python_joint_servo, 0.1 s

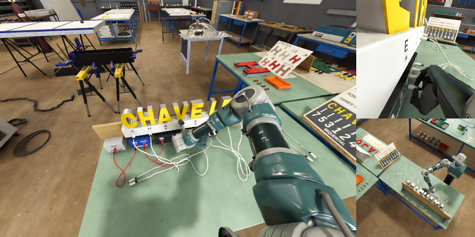R joints 89 26 -137 102 49 -92 -165, 527 -226 50, 50 -16 -85, -8 -99 14, 0, tips 17 36 106, 19 56 109, 6 45 64, -10 42 57, -22 41 51. Torso joints 764. Base. Head -11 46. Camera 131 -20 667, 68 -14 -72, -20 -98 0
arm.servo_j([1.555, 0.462, -2.383, 1.772, 0.860, -1.612, -2.878])
arm.gripper.move(0.000)
arm.move_thumb(0.017, 0.036, 0.106)
arm.move_index(0.019, 0.056, 0.109)
arm.move_middle(0.006, 0.045, 0.064)
arm.move_ring(-0.010, 0.042, 0.057)
arm.move_little(-0.022, 0.041, 0.051)
torso.move(0.764)
base.move(0.000, 0.000, 0.000)
head.move(-0.200, 0.799)

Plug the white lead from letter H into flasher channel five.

arm.servo_j([1.555, 0.457, -2.380, 1.754, 0.861, -1.603, -2.891])
arm.move_thumb(0.020, 0.056, 0.093)
arm.move_index(0.023, 0.035, 0.093)
arm.move_middle(0.006, 0.045, 0.063)
arm.move_ring(-0.011, 0.043, 0.056)
arm.move_little(-0.021, 0.042, 0.052)
base.move(0.000, 0.000, 0.001)
head.move(-0.199, 0.799)
